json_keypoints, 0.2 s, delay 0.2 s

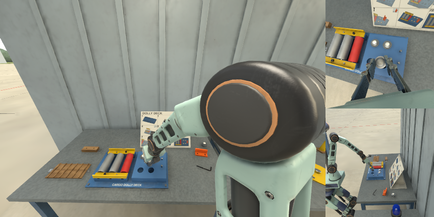R 472 212 131, 45 22 -87, 42 -91 -1, 31. Base. Camera 11 134 664, 91 0 -41, 0 -100 0
{"arm": {"points": [417.6, 185.7, 235.5, 460.7, 234.9, 131.7, 482.3, 188.3, 131.3]}, "base": [0.0, 0.0, 0.000]}

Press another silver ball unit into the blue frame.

{"arm": {"points": [418.2, 186.2, 235.5, 467.8, 221.1, 131.4, 476.2, 203.0, 131.3]}, "base": [-7.0, -7.4, 0.001]}
